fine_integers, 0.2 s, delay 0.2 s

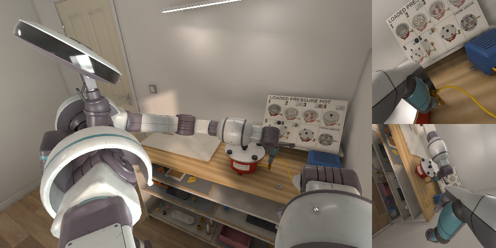R 545 -452 1138, 37 -27 -89, 58 81 -1, 34, tips 21 21 153, 21 96 155, 9 54 93. L 866 -65 921, 4 0 -100, -79 -61 -3, 3, tips 20 -42 153, 24 -77 155, 9 -56 78. Base. Camera 76 -598 1640, 39 79 -46, 87 -49 -10
54457,-45216,113812,8152,25504,-2094,3422,2142,2050,15345,2120,9578,15457,861,5447,9264,86631,-6463,92077,-28085,13774,-511,338,2038,-4247,15252,2354,-7673,15462,884,-5577,7821,0,0,0

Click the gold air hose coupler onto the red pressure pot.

54495,-45199,113767,8151,25507,-2095,3425,2141,2066,15344,2105,9578,15456,860,5462,9210,86543,-6447,91117,-28097,13771,-502,0,2807,-8047,13550,3159,-3701,13570,884,-5579,7810,-9,-8,-2
